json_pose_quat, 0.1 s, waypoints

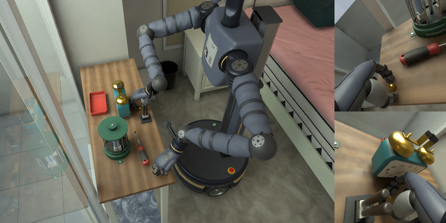R 469 25 16, 0 0 -100, 87 -49 0, 32, tips 15 23 125, 24 70 126, 6 71 126, -10 40 66, -21 40 59. L 413 395 15, 0 0 -100, -90 -43 0, 32, tips 15 -23 125, 24 -70 125, 7 -70 125, -10 -41 66, -21 -39 59. Base. Camera 517 990 1124, -13 -63 -77, -98 18 1
{"right": {"position": [0.469, 0.025, 0.016], "rotation": [0.001, 0.864, 0.504, 0.001], "gripper": 0.032, "thumb": [0.015, 0.023, 0.125], "index": [0.024, 0.070, 0.126], "middle": [0.006, 0.071, 0.126], "ring": [-0.010, 0.040, 0.066], "little": [-0.021, 0.040, 0.059]}, "left": {"position": [0.413, 0.395, 0.015], "rotation": [0.001, 0.846, -0.534, 0.002], "gripper": 0.032, "thumb": [0.015, -0.023, 0.125], "index": [0.024, -0.070, 0.125], "middle": [0.007, -0.070, 0.125], "ring": [-0.010, -0.041, 0.066], "little": [-0.021, -0.039, 0.059]}, "base": [0.000, 0.000, 0.000]}

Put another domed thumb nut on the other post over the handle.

{"right": {"position": [0.468, 0.025, 0.017], "gripper": 0.022, "thumb": [0.015, 0.029, 0.125], "index": [0.024, 0.064, 0.126], "middle": [0.006, 0.065, 0.126]}, "left": {"rotation": [0.000, 0.844, -0.536, 0.002], "gripper": 0.022, "thumb": [0.015, -0.029, 0.125], "index": [0.024, -0.065, 0.125], "middle": [0.007, -0.065, 0.125], "little": [-0.022, -0.039, 0.060]}}
